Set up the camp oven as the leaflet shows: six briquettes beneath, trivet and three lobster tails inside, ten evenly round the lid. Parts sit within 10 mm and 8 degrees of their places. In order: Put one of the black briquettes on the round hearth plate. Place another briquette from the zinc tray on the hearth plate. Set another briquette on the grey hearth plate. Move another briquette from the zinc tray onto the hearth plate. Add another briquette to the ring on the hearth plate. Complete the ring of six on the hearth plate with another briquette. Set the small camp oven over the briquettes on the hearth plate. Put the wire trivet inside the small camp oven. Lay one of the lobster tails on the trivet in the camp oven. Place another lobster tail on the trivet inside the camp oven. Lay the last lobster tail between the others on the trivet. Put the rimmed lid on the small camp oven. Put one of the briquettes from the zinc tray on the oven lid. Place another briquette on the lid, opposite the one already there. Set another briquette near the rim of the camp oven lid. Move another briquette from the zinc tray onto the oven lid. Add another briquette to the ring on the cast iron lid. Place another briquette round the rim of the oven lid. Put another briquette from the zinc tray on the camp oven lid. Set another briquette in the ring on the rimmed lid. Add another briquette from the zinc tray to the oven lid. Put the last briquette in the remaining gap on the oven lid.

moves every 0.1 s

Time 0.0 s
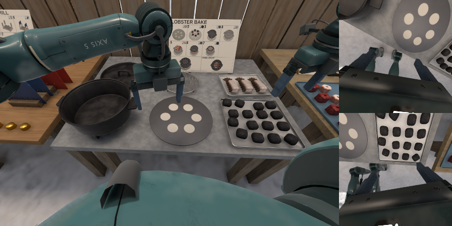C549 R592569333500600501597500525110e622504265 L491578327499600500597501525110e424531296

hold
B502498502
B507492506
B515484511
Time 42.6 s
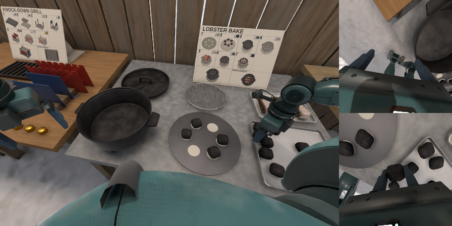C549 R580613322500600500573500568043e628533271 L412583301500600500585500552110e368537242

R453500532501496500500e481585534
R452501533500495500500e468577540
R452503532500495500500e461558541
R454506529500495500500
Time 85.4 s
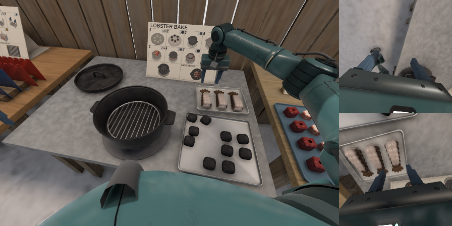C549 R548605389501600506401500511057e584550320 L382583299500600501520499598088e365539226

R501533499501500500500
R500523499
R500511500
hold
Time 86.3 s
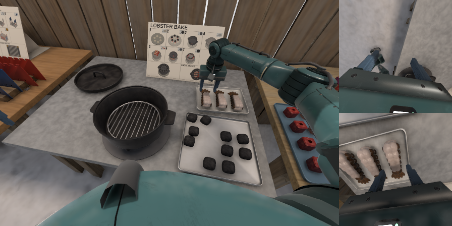C549 R548616389501600507401500511057e583556319 L382583299500600501520499598088e365539226

R501529497
R500531499
R499528500
R500520500
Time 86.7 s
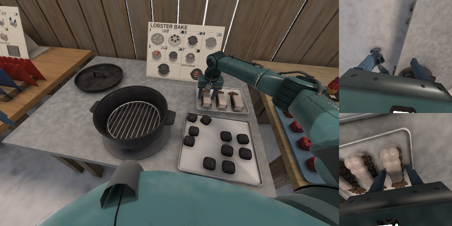C549 R548628388501600507401500512057e581561318 L382583299500600501520499598088e365539226

R500510500
hold
hold
R501500500500500500496
hold
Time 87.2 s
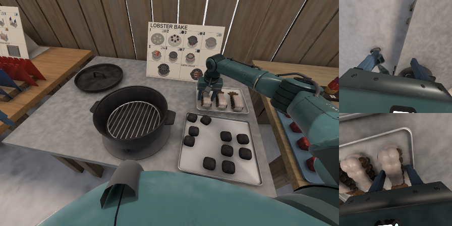C549 R548630388501600507401500512055e581562318 L382583299500600501520499598088e365539226

R500500500500500500496
R500500500500500500496
R500500500500500500496e500496502
hold
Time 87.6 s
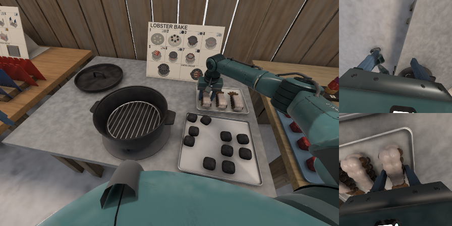C549 R548630388501600507401500512050e581562318 L382583299500600501520499598088e365539226

R500500500500500500496
hold
R500500500500500500506
hold
R500500500500500500506
R500499500
R500491500
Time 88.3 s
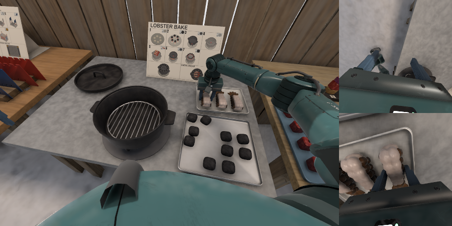C549 R548630388501600507401500512048e581561318 L382583299500600501520499598088e365539226

R500481500
R499468501
R498458500500501500500
R495451498500508500500
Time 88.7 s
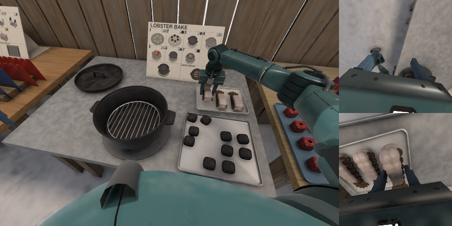C549 R548618388501600507401500513048e584556318 L382583299500600501520500598088e365539226

R490451496500516500500
R482453493500522500500
R474455490500524500500
R465462487500525500500
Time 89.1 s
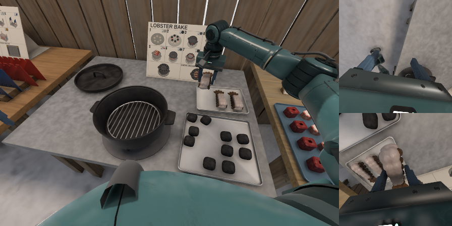C549 R541597385503600507408500540048e583550320 L382583299500600501520500598088e365539226

R458469485500525500500e480486509
R454478483499525500500e475490509
R452483481499525500500
R450490481500525500500
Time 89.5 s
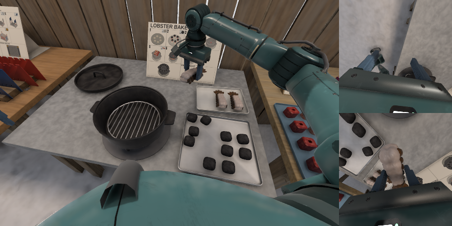C549 R522587378505600505429500570048e572546324 L382583299500600501520499598088e365539226

R449494481501525500500
R449497481500524500500
R449499480500525501500
R449500480500525501500
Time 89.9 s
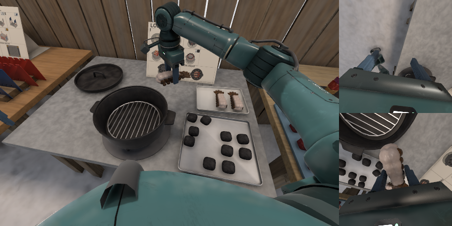C549 R500585370507600503458500591048e557547326 L382583299500600501520500598088e365539226

R448500480500525500500e457498499
R449500481500524500500e456495497
R449502481501525501500
R451508481501525501500
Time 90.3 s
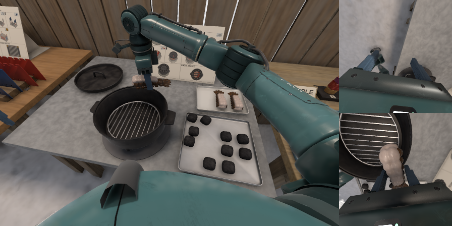C549 R478586362507600501494500600048e538546325 L382583299500600501520499598088e365539226

R456516483500523500500
R472528489500516500500
R490536496500508501500
R500534500500503501500
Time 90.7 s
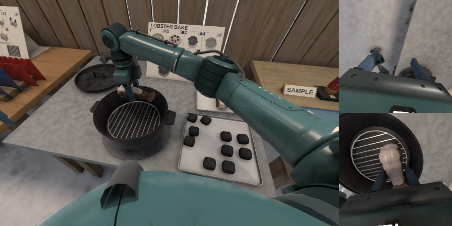C549 R466597357507600499518500598048e527551321 L382583299500600501520499598088e365539226

R501524501
R500512500
R500504500
hold
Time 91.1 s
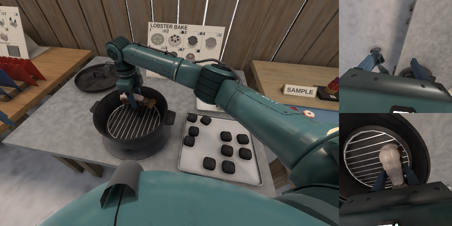C549 R466604357507600499519500598048e527554320 L382583299500600501520499598088e365539226

hold
R499507501
R498514503
R498517502
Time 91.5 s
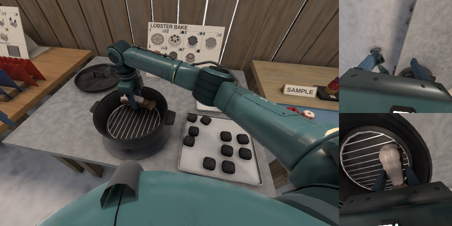C549 R465607358507600498519500598048e526555320 L382583299500600501520499598088e365539226

R499515501
R500512500
R500509500
R499506500
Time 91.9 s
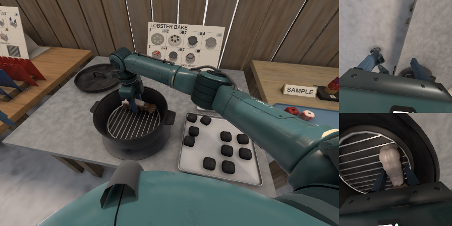C549 R465613358507600499518500598048e526558319 L382583299500600501520499598088e365539226

R499503500500500500512
R500501500
hold
hold
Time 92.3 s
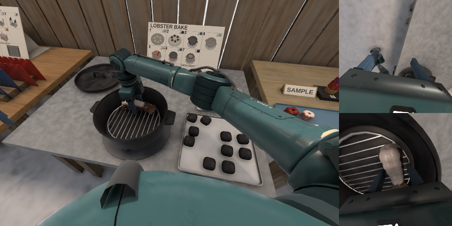C549 R465613358507600499518500598060e525558319 L382583299500600501520499598088e365539226

hold
hold
R500490500
R501478500500499500500
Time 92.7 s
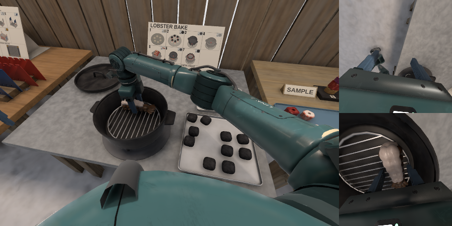C549 R465610358507600499518500598060e525557319 L382583299500600501520499598088e365539226

R503465501500496500500e506482507
R507460502500492500500
R519464505500487500500
R533473509500483500500
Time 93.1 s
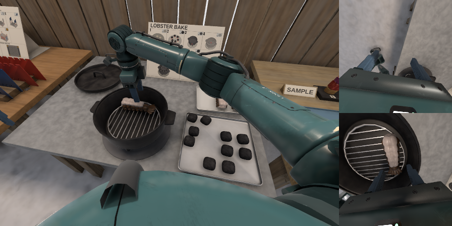C549 R471595359507600500504500600060e531551322 L382583299500600501520499598088e365539226

R542483512500482500500
R545490513500481500500
R546495513500481500500
R547499512501481500500
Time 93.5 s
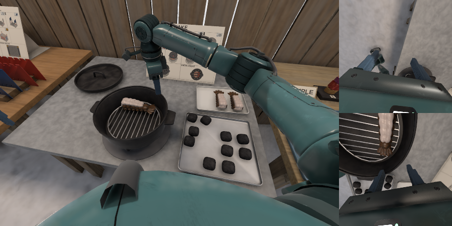C549 R490591365506600503476499597060e548550326 L382583299500600501520499598088e365539226

R546501512501482500500e544499500
R546500513500482500500
R546499514500481500500
R546500513500481499500
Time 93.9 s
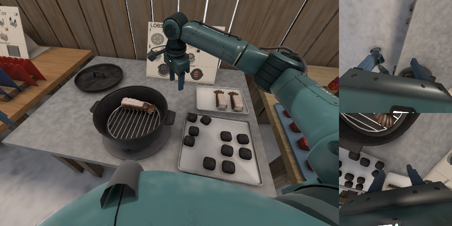C549 R510591370504600505451498587060e566549325 L382583299500600501520499598088e365539226

R547501513501482499500
R546500513501482499500
R546501513501481499500
R546501513501481499500
